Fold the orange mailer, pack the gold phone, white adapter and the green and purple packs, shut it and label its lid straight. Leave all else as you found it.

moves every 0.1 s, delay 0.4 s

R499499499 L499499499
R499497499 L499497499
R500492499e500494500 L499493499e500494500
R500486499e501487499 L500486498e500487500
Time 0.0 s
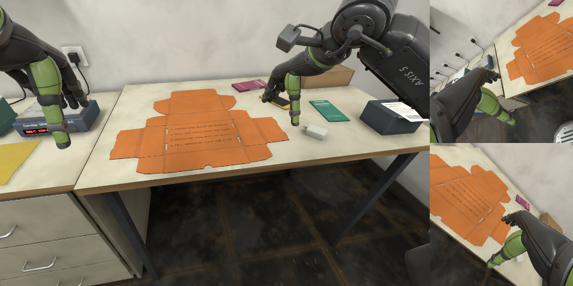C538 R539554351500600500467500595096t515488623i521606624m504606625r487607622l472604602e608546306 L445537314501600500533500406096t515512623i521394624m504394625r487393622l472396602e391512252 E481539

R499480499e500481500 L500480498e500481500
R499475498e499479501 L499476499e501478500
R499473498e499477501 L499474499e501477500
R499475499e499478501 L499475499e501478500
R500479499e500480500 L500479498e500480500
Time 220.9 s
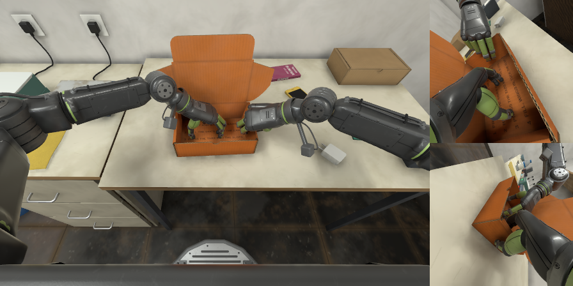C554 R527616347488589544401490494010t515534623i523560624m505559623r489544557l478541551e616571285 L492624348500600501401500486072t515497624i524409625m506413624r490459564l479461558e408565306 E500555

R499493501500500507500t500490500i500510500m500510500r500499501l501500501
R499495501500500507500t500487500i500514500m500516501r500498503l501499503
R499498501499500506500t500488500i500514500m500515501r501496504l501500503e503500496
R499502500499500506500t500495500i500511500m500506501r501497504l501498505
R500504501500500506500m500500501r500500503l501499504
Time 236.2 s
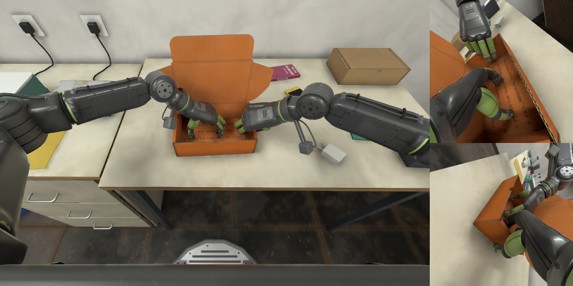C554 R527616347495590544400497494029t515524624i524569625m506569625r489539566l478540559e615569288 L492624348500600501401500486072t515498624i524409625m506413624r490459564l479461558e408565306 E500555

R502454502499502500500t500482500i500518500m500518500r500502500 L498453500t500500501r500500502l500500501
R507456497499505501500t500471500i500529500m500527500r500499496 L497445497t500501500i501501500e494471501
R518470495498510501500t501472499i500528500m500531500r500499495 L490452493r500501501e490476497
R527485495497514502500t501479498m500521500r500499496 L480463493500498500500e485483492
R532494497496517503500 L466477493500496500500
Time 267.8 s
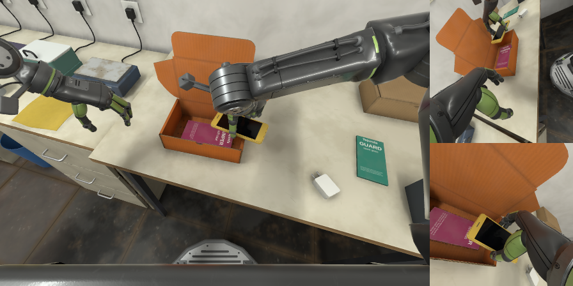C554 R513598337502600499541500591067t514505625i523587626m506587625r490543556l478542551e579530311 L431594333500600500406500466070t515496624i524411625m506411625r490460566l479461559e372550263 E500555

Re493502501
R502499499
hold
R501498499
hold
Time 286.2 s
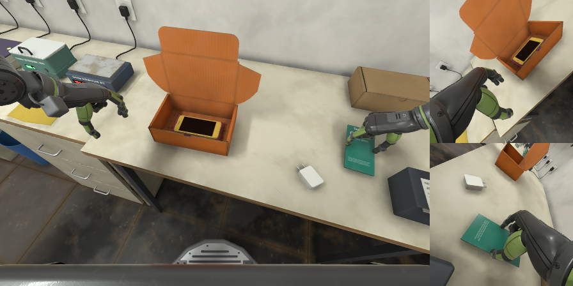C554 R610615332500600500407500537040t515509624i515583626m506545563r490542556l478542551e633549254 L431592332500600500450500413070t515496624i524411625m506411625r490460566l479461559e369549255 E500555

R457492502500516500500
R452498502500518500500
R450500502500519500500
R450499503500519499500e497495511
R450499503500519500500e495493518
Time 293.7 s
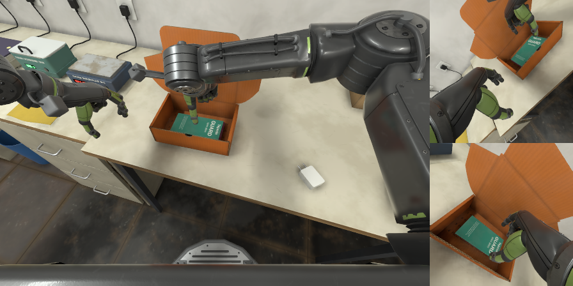C554 R490595346501600499506501600048t515503624i515589625m506544574r490540566l479539559e565536315 L432592332500600500450500413070t515496624i524411625m506411625r490460566l479461559e370548255 E500555

R526500486499481501500t501499497i500500497m501500500r500500501l501500500e540498485
R526499487499481501500t499497496m500500501l500500501e540499483
R526499487499481500500t499499498
R526500487499480500500
R526500487499480500500
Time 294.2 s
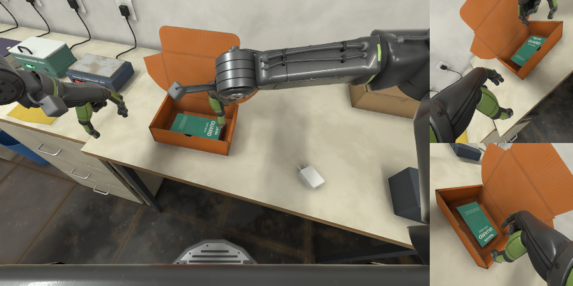C554 R501595340501600500474500597039t515509621i515584621m506544574r490540566l479539559e582537311 L432592332500600500450500413070t515496624i524411625m506411625r490460566l479461559e369549255 E500555

R525499486499481500500
R526499486499481500500
R526499487500480501500
R526499487500480501500
R525500486499481500500
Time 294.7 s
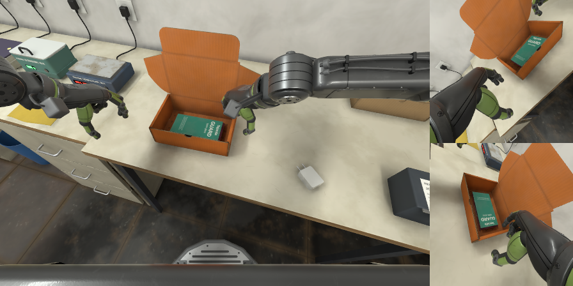C554 R515596334501600500441501581042t515508618i515586620m506544575r490540566l479539560e603538300 L432593332500600500450500413070t515496624i524411625m506411625r490460566l479461559e369549255 E500555

R525499486499481500500
R525499487499480500500
R526499487499480500500
R526499486500480500500
R525499486500480501500
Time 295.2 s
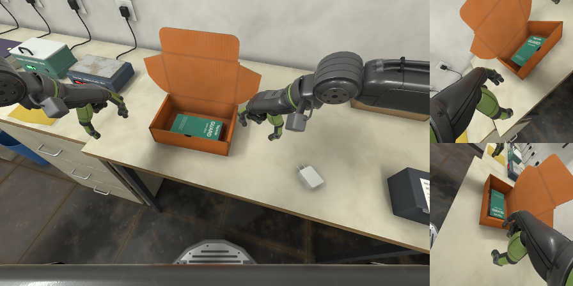C554 R528596327501600500417501556042t515508618i515586620m506544575r490540566l479539560e618541287 L431593332500600500450500413070t515496624i524411625m506411625r490460566l479461559e369549255 E500555

R525499486499480501500
R525499486499480500500e507500485
R525499486500480500500
R525499486500480500500
R525499487500480500500
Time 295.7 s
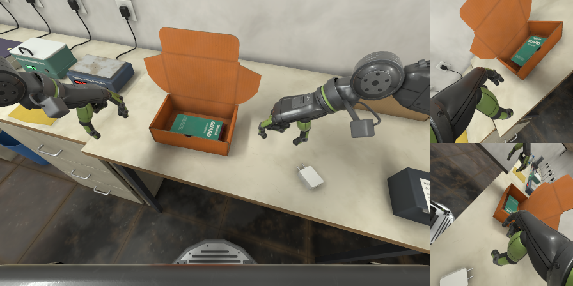C554 R542596321500600500403500523042t515508618i515586620m506544575r490540566l479539560e626544274 L431593332500600500450500413070t515496624i524411625m506411625r490460566l479461559e369549255 E500555

R525499487500480500500
R525499487500480500500
R524499487499481500500
R525499486499481500500
R519499489500485500500
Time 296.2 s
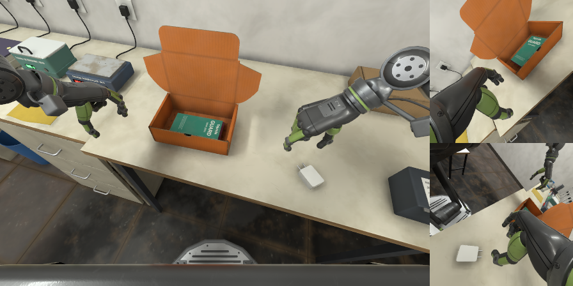C554 R555595314500600500401500487042t515508618i515586620m506544575r490540566l479539560e630545267 L431592332500600500450500413070t515496624i524411625m506411625r490460566l479461559e369549256 E500555

R509499494500492500500
hold
hold
hold
hold
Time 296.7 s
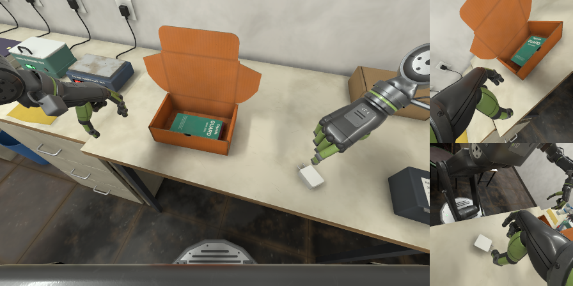C554 R567595309500600500410500456042t515508618i515586620m506544575r490540566l479539560e631546263 L431592332500600500450500413070t515496624i524411625m506411625r490460566l479461559e369549256 E500555

hold
R499499500
hold
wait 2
Rt500499500i500501500
Rt501495503i502503503m499501511
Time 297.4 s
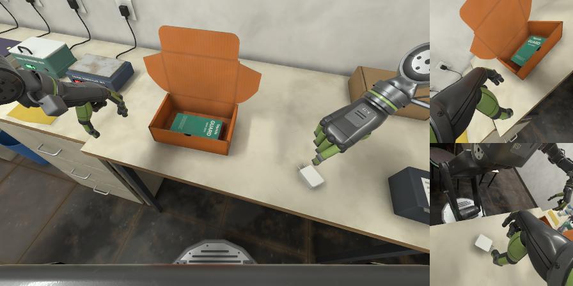C554 R567595309500600500410500456042t515508618i515586620m506544575r490540566l479539560e631546263 L431592332500600500450500413070t515496624i524411625m506411625r490460566l479461559e369549256 E500555

Rt502489505i504513505m499512532
Rt498485505i505517504m499541547
Rt499486502i506514501m501554539
Rt501492500i503506500m501545518
Rt501496499i504502500m501524502
Rm501513499
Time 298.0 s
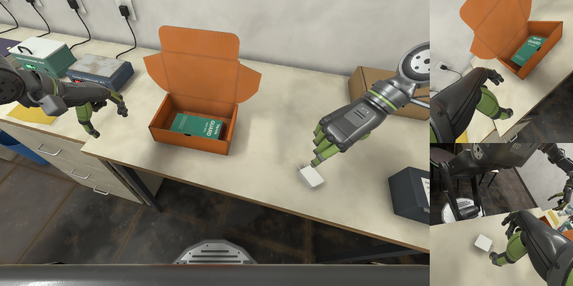C554 R567595309500600500410500456057t516500622i517596624m505548597r490540566l479539560e631546263 L431592332500600500450500413070t515496624i524411625m506411625r490460566l479461559e369549256 E500555

hold
Rm500505500
hold
hold
hold
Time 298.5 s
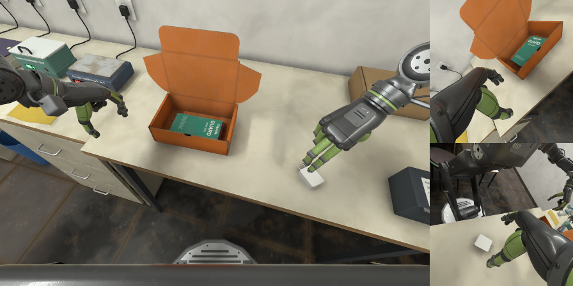C554 R567595309500600500410500456096t515488623i524606624m506603625r490540566l479539560e631546263 L431592332500600500450500413070t515496624i524411625m506411625r490460566l479461559e369549256 E500555

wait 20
R501506498500501500500t500506501i500497501m500496500
R501513498500502500500t500517501i500488501m500488500
R501517498500502500500t500517501m500488500
R501516498501502500500t500513500i500488500m500488500
R502516498501503500500t500502500m500494500
R501517498500503500500t500508500m500496500r500500499l500500499
R501520498t500501500i500496500m500495500
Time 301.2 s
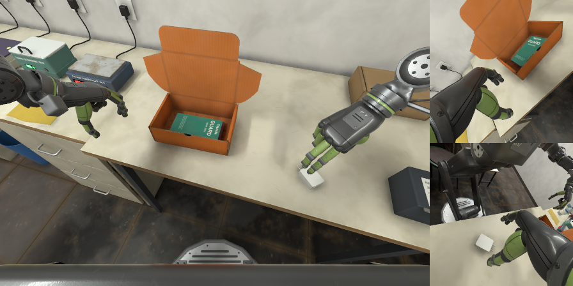C554 R567598309500600500410500457092t515495624i524601626m506602625r490540566l479539560e631547263 L431592332500600500450500413070t515496624i524411625m506411625r490460566l479461559e369549256 E500555

R501523498500501499500e500501501
R501525498
R500525499r500500501l500500501
R500522499
R500515499
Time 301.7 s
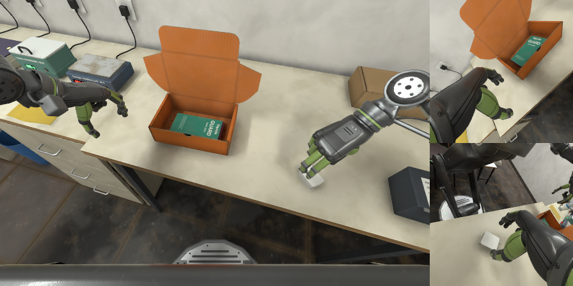C554 R567608308500600500408500461065t515509624i524589625m506589625r490540566l478539559e632549261 L431592332500600500450500413070t515496624i524411625m506411625r490460566l479461559e369549256 E500555

R500507499
R500502499
hold
hold
Rt500506500i500495500m500495500
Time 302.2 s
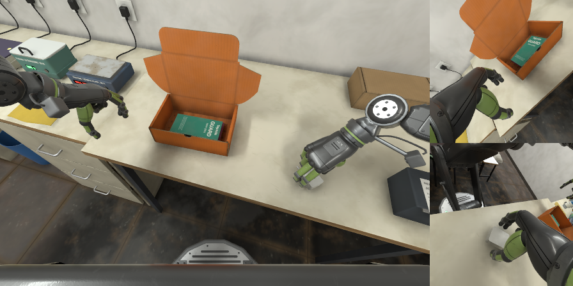C554 R567621308501600500408500462064t515507624i524587625m506586625r490540566l478539560e631552263 L431593332500600500450500413070t515496624i524411625m506411625r490460566l479461559e369549256 E500555

hold
Rt500506500i500495500m500495500
Rt500505500i500495500m500495500
Ri500495500m500495500
Rt500504500i500495500m500495500
Rt500503500i500495500m500495500
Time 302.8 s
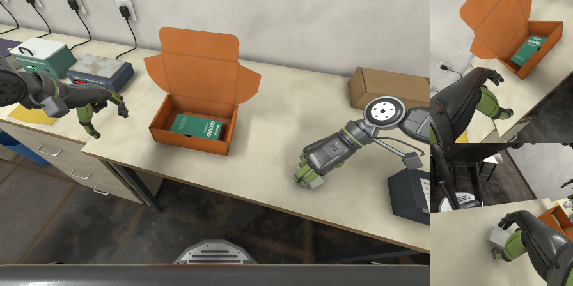C554 R567621308500600500408500462055t515512624i524583625m506582625r490540566l478539560e631552263 L431593332500600500450500413070t515496624i524411625m506411625r490460566l479461559e369549256 E500555

Rt500504500i500495500m500495500
Ri500495500m500495500
Rt500504500i500495500m500495500
Rt500499500i500494500m501500500
Rt500505499i499498499m500498499r500500499l501500499
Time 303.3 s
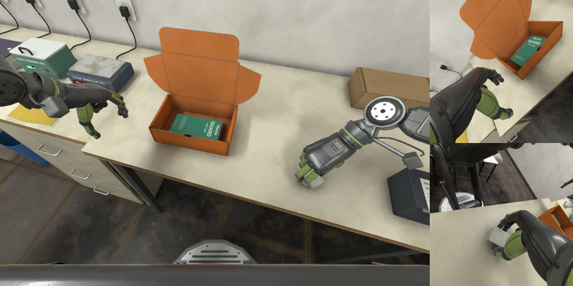C554 R567621308500600500408500462042t515517624i524575626m506575625r490540566l478539560e631552263 L431593332500600500450500413070t515496624i524411625m506411625r490460566l479461559e369549256 E500555

Rt500511498i499497499m500496498r500500497l501500497
Rt501517497i499495499m499493498
Rt501515498i499494499r500500497l501500497
Rt501515498i499492499m500492498r500500497l501500497
hold
Rr500500497l500500498
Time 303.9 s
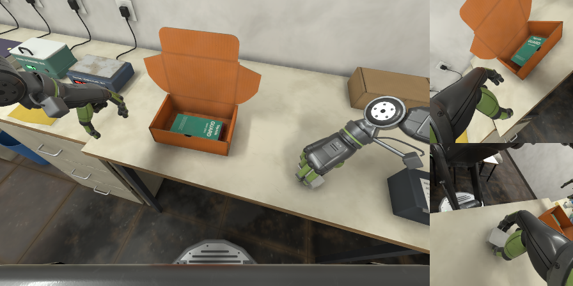C554 R567621308500600500408500462038t515518624i524572625m506572625r490540565l479539559e631552263 L431593332500600500450500413070t515496624i524411625m506411625r490460566l479461559e369549256 E500555

Rr500500497l500500498
R500496499
R500490499r499501497l500501498
R500477499
R500460499
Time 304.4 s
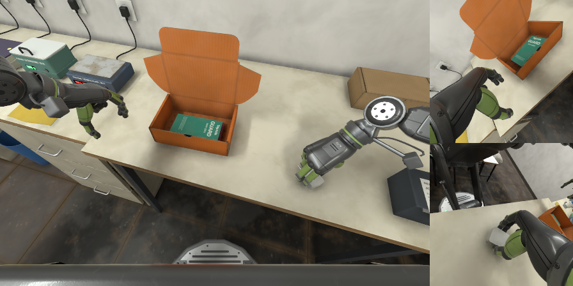C554 R567621308500600500408500462037t515519624i523571626m506572625r491540560l479539555e631552263 L431593332500600500450500413070t515496624i524411625m506411625r490460566l479461559e369549256 E500555

R496451501500501501500r500501499l500501499
R491453503500502501500
R482465508500504500500e495490512
R469479515500506499500r500502499l500501499e491489524
R459491521500508499500
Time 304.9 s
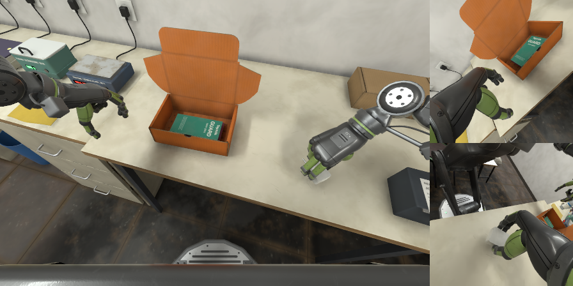C554 R567606308500600500407500462037t515519624i523571626m506572625r490540557l479540552e632549261 L431593332500600500450500413070t515496624i524411625m506411625r490460566l479461559e369549256 E500555

R454497524500510500500
R452499525500511500500
R452500524501511500500
R452500524501510500500e473494537
R451499524501510500500e470492536
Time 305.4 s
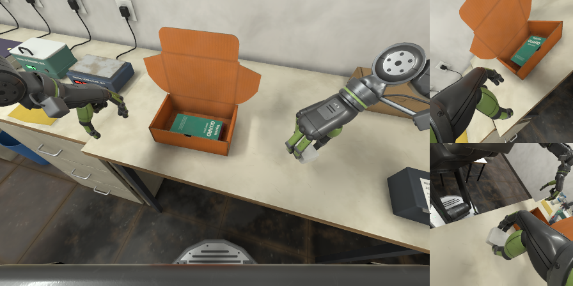C554 R553596315501600500404501472037t515519624i523571626m506572625r490542556l478542551e628545270 L431593332500600500450500413070t515496624i524411625m506411625r490460566l479461559e369549256 E500555

R451499524501511500500e469493533
R452500524502511501500e466493531
R453500525502511501500
R452499525501511500500
R452499524501510500500
